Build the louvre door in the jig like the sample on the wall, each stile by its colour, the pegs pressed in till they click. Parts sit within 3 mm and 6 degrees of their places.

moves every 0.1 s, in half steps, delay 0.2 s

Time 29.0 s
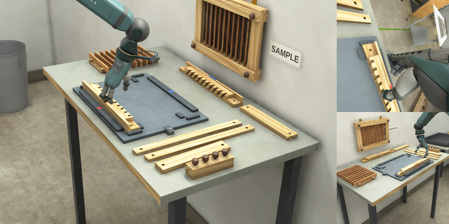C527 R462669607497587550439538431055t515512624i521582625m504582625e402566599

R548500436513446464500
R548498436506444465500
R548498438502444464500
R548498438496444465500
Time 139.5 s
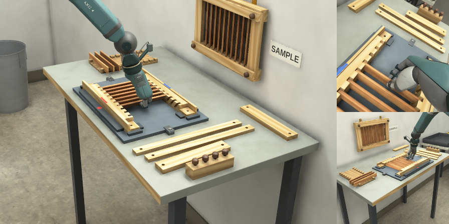C527 R481683627495581559545554429003t513538624i521556625m504556625e405565605

Rt500497500i500503500m500503500
Rt500496500i500504500m500504500
Rt500497500i500503500m500503500
Rt500497500i499500500m500501500
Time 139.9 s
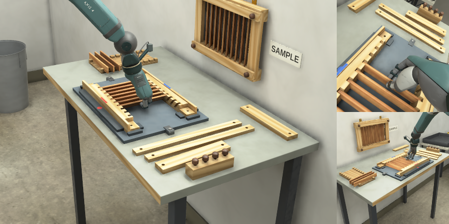C527 R481683627495581559545554429006t514537625i521558625m504557625e405565605

Rt501499500i500499500
hold
hold
R506462487500502500500
R511430484m500501500
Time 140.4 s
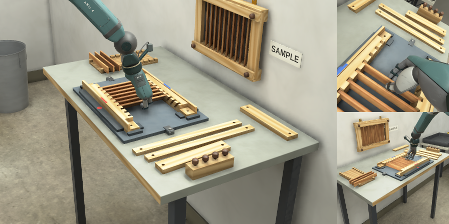C527 R481683627495581559545554429012t514533625i521560625m504560625e405565605

R495434526499482494500i500501500
R470466584496462487500
R457490622495450483500
R454496630495446483500
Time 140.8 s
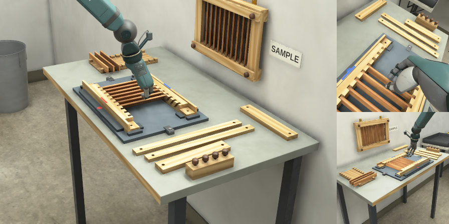C527 R481673630493581558551553432012t514533625i521560625m504561625e402559604

R452498628495446483500
R452498628495448483500
R450500631495448481500
R450500631495448481500
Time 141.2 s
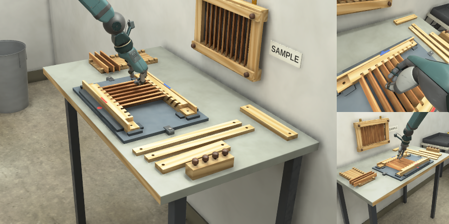C527 R471672655483585550579542455013t514533625i521561625m504561625e396555615

R450500631495448481500
R450500631495450481500
R450498631498450479500
R448498631498452479500
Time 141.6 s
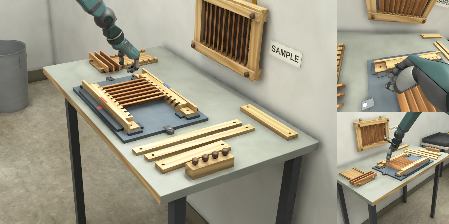C527 R461672680478589539595530486013t514533625i521561625m504561625e391556627

R448498631498452477500
R448500629498452477500
R448498627498454477500
R449500623498456477500
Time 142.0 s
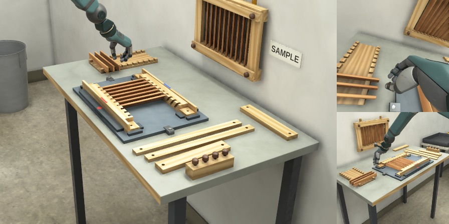C527 R451672706479593530597515520013t514533625i521561625m504561625e386559638

R456510608500464480500
R464522585501472484500
R477530549501484492500
R490528521501494496500
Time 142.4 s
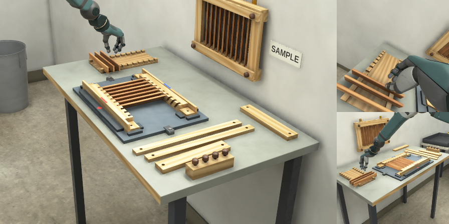C527 R442674729486596523588502547013t514533625i521561625m504561625e381566648

R497518506
hold
hold
hold
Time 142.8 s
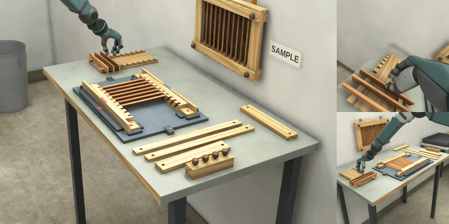C527 R440678733487597523586499551013t514533625i521561625m504561625e380572652

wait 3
R500510498
R499522496500500502500
R499530496
R500528498
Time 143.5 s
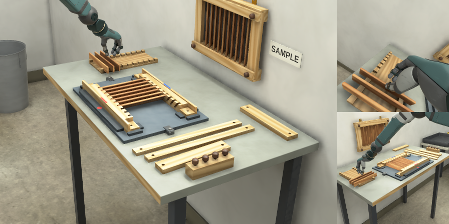C527 R440680733487597523586499551013t514533625i521561625m504561625e380572652

R500518498500500500500
hold
R500500500
Rt501507499i500496500m500495500
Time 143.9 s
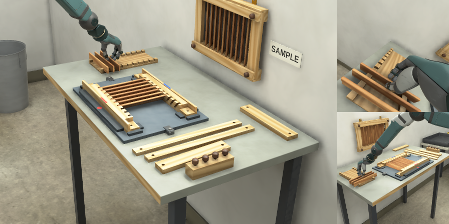C527 R440684732487597522586500551013t514533625i521561625m504561625e381576653

hold
Rt501506500i500495500m500495500
Rt500499500m500499500
Rt500503499i499498499m500499499
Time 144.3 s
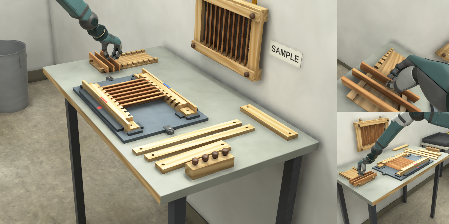C527 R440684733487597522586500551005t515538624i521558625m504557626e381576653

Rt501508497i499497498m500498499
Rt501512496i499496498m500497499
Rt501510496i500495498
Ri500494498m500496498
